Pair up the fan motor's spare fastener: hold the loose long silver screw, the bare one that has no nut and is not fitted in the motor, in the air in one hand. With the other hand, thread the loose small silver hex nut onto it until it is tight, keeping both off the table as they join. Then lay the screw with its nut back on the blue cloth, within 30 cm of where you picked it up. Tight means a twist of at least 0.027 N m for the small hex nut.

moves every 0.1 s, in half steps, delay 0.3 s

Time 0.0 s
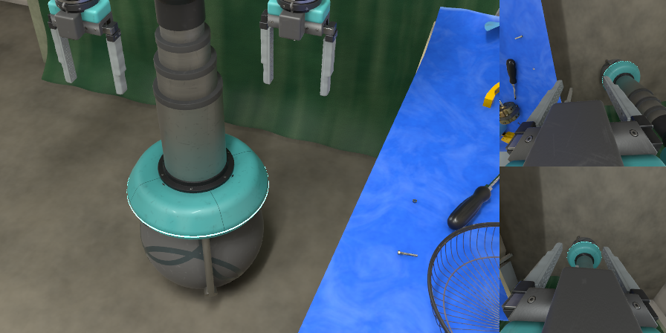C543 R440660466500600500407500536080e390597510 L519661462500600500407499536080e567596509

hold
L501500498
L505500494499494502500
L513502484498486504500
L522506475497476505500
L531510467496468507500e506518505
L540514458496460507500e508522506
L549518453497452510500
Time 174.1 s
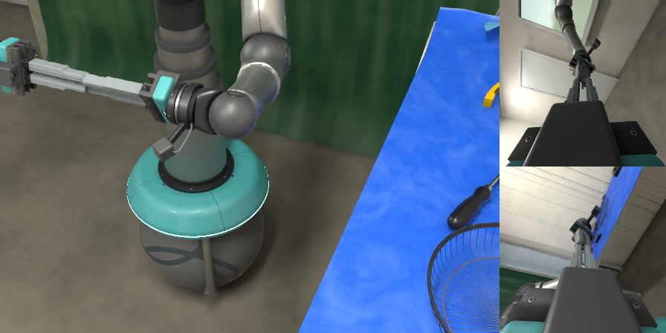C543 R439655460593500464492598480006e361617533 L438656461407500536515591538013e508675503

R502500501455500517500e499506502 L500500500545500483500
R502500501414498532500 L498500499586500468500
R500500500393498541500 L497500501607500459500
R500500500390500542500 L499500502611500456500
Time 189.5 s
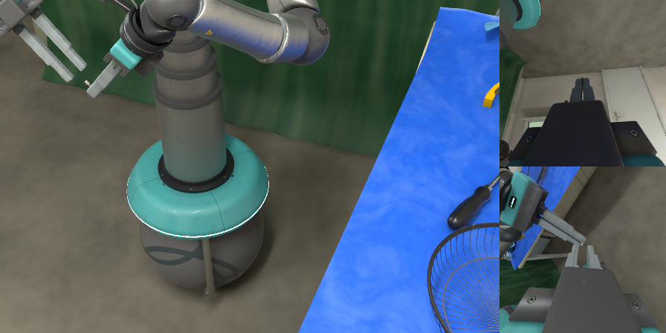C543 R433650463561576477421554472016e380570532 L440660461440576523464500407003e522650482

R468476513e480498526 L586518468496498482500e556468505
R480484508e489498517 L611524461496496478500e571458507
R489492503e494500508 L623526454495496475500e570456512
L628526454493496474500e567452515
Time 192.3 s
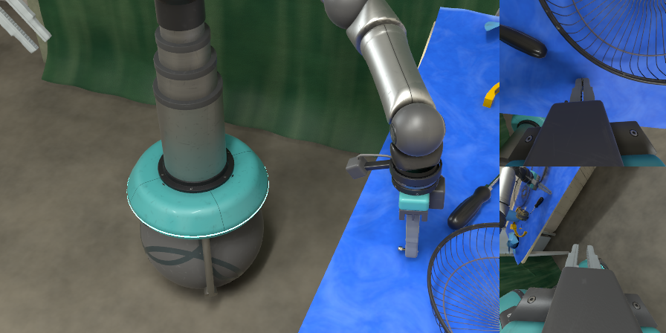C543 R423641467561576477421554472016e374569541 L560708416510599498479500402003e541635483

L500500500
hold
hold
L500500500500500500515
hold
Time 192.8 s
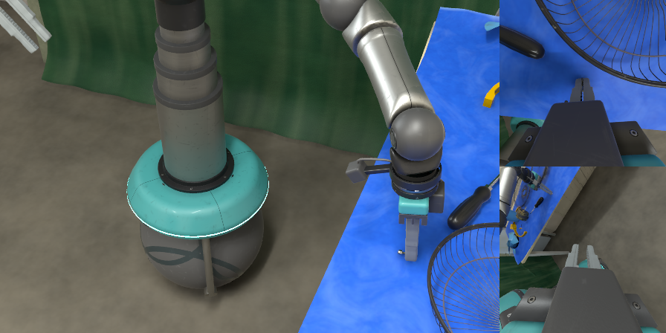C543 R423642467561576477421554472016e374569541 L560708416510599498479500402003e540635482

hold
hold
L500494500
L500484500
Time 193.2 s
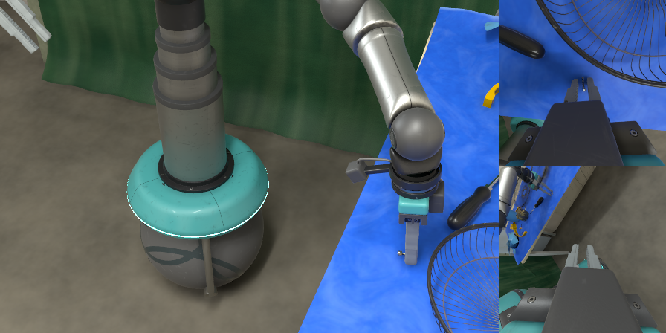C543 R423642467561576477421554472016e374569541 L560708416510599498479500402018e540635482

L499464502
L497442501
L495418502
L492398503
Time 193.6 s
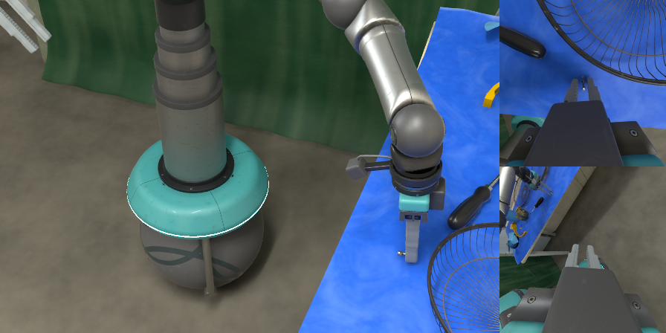C543 R423642467561576477421554472016e374569541 L560705416510599498479500402018e542634484

L494396503
L495410502
L495432502
L496454503
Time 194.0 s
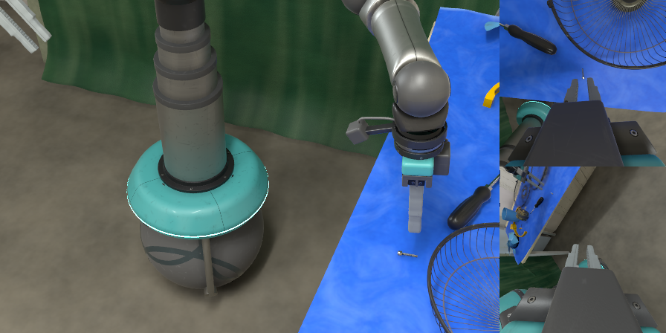C543 R423641467561576477421554472016e374569541 L559685416511599497479500402018e548628486

L499476502
L500492500
hold
hold
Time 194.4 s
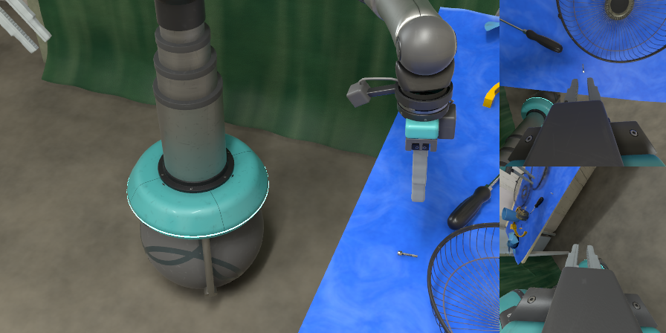C543 R423642467561576477421554472016e374569541 L558674417511599497479500402018e549625485

hold
hold
hold
L499502497
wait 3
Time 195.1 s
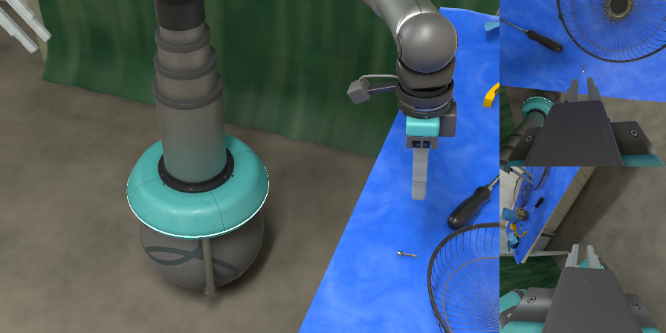C543 R423642467561576477421554472016e374569541 L558674417511599498479500402018e548625485

hold
hold
hold
hold
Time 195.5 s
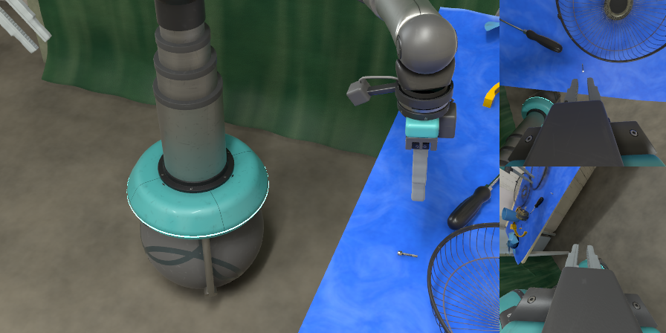C543 R423641467561576477421554472016e374569541 L558674416511599498479500402018e548625485

hold
hold
hold
hold
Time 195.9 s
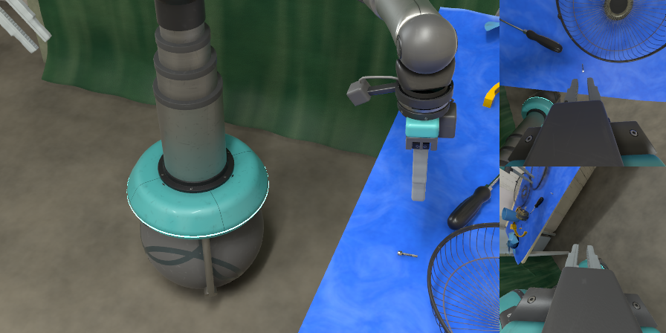C543 R423642467561576477421554472016e374569541 L558674416511599498479500402018e548625485

hold
hold
hold
hold
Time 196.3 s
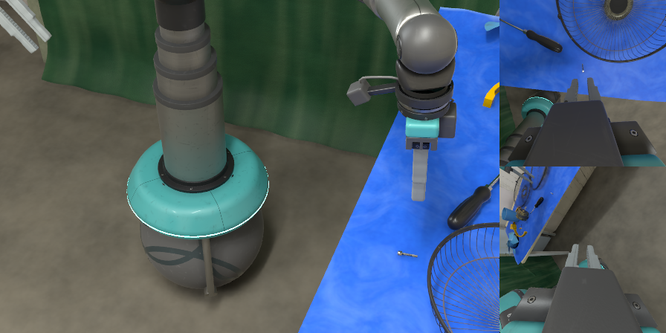C543 R423642467561576477421554472016e374569541 L558674416511599498479500402018e548625485

done
